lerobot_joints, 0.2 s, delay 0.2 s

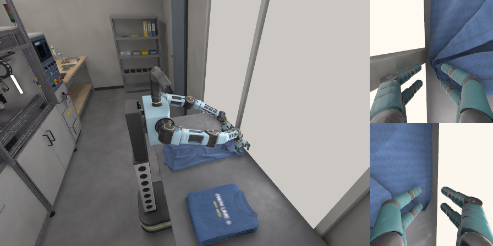R joints 76 10 -100 39 70 -46 41, 713 -138 859, 50 0 -87, 87 0 50, 37, tips 19 -27 131, 19 27 131, -19 26 131, -19 -26 131. L joints 80 3 -115 33 -95 43 -138, 713 108 859, 50 0 -87, -87 0 -50, 36, tips 18 26 131, 19 -26 131, -19 -26 131, -19 26 131. Torso joints 733. Base. Camera -42 -998 1810, 23 80 -56, 96 -27 1
{"right_j1.pos": 75.6, "right_j2.pos": 10.0, "right_j3.pos": -99.6, "right_j4.pos": 38.6, "right_j5.pos": 70.2, "right_j6.pos": -46.5, "right_j7.pos": 40.5, "right_grip.pos": 33, "right_thumb_x.pos": 18.7, "right_thumb_y.pos": -26.6, "right_thumb_z.pos": 130.9, "right_index_x.pos": 18.6, "right_index_y.pos": 26.5, "right_index_z.pos": 131.1, "right_middle_x.pos": -18.6, "right_middle_y.pos": 26.4, "right_middle_z.pos": 131.0, "right_ring_x.pos": -18.6, "right_ring_y.pos": -26.4, "right_ring_z.pos": 130.6, "left_j1.pos": 79.7, "left_j2.pos": 2.9, "left_j3.pos": -114.7, "left_j4.pos": 33.3, "left_j5.pos": -95.4, "left_j6.pos": 42.9, "left_j7.pos": -137.9, "left_grip.pos": 33, "left_thumb_x.pos": 18.4, "left_thumb_y.pos": 26.2, "left_thumb_z.pos": 131.1, "left_index_x.pos": 18.6, "left_index_y.pos": -26.4, "left_index_z.pos": 130.7, "left_middle_x.pos": -18.6, "left_middle_y.pos": -25.6, "left_middle_z.pos": 131.2, "left_ring_x.pos": -18.6, "left_ring_y.pos": 25.9, "left_ring_z.pos": 131.0, "t1.pos": 733.2, "forward.pos": 0.0, "left.pos": 0.0, "turn_left.pos": 0.0}

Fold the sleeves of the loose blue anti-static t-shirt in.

{"right_j1.pos": 76.3, "right_j2.pos": 10.3, "right_j3.pos": -99.3, "right_j4.pos": 39.3, "right_j5.pos": 70.2, "right_j6.pos": -47.3, "right_j7.pos": 40.6, "right_grip.pos": 33, "right_thumb_x.pos": 18.5, "right_thumb_y.pos": -26.7, "right_thumb_z.pos": 131.1, "right_index_x.pos": 18.6, "right_index_y.pos": 26.6, "right_index_z.pos": 131.2, "right_middle_x.pos": -18.6, "right_middle_y.pos": 26.8, "right_middle_z.pos": 130.9, "right_ring_x.pos": -18.6, "right_ring_y.pos": -26.0, "right_ring_z.pos": 130.5, "left_j1.pos": 80.6, "left_j2.pos": 3.4, "left_j3.pos": -114.6, "left_j4.pos": 34.2, "left_j5.pos": -95.3, "left_j6.pos": 43.5, "left_j7.pos": -137.8, "left_grip.pos": 32, "left_thumb_x.pos": 18.4, "left_thumb_y.pos": 26.0, "left_thumb_z.pos": 131.1, "left_index_x.pos": 18.6, "left_index_y.pos": -26.8, "left_index_z.pos": 130.8, "left_middle_x.pos": -18.6, "left_middle_y.pos": -26.2, "left_middle_z.pos": 131.0, "left_ring_x.pos": -18.6, "left_ring_y.pos": 25.7, "left_ring_z.pos": 131.2, "t1.pos": 733.2, "forward.pos": 0.1, "left.pos": 0.0, "turn_left.pos": 0.0}
